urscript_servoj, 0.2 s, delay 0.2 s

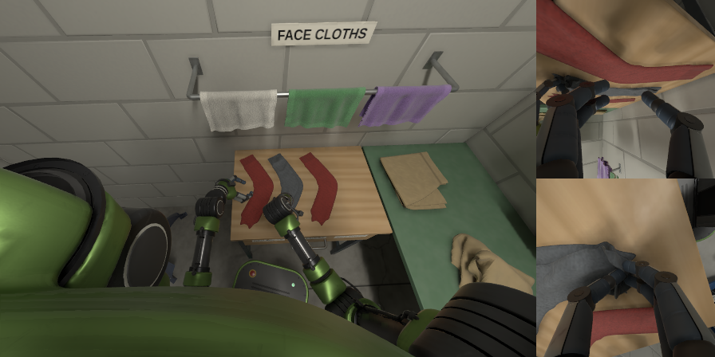R joints -48 -4 105 -34 -80 -121, 390 26 819, 0 0 -100, -98 20 0, 0, tips 0 -8 145, 12 4 147, -12 5 147. L joints 12 -28 123 12 -34 -144, 445 205 883, 52 -46 -72, 75 64 13, 44, tips 0 31 145, 12 -30 146, -12 -30 146. Torso joints 648. Base. Head 14 60. Camera 96 17 1637, 49 12 -87, 24 -97 0
servoj([-0.8291, -0.0706, 1.8347, -0.5981, -1.3908, -2.1142]) # right
rq_move(255) # right
set_thumb([0.000, -0.008, 0.145]) # right
set_index([0.012, 0.004, 0.147]) # right
set_middle([-0.012, 0.005, 0.147]) # right
servoj([0.2051, -0.4944, 2.1537, 0.2146, -0.5877, -2.5068]) # left
rq_move(166) # left
set_thumb([0.000, 0.031, 0.145]) # left
set_index([0.012, -0.030, 0.146]) # left
set_middle([-0.012, -0.030, 0.146]) # left
set_torso([0.648])
set_base([0.000, 0.000, 0.0000])
set_head([0.2434, 1.0464])

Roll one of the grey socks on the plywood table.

servoj([-0.7894, -0.0480, 1.8433, -0.5171, -1.4338, -2.1719]) # right
rq_move(254) # right
set_thumb([0.000, 0.017, 0.130]) # right
set_index([0.012, -0.017, 0.135]) # right
set_middle([-0.012, -0.016, 0.135]) # right
rq_move(165) # left
set_thumb([0.000, 0.032, 0.145]) # left
set_index([0.012, -0.030, 0.147]) # left
set_base([0.000, 0.000, 0.0001])
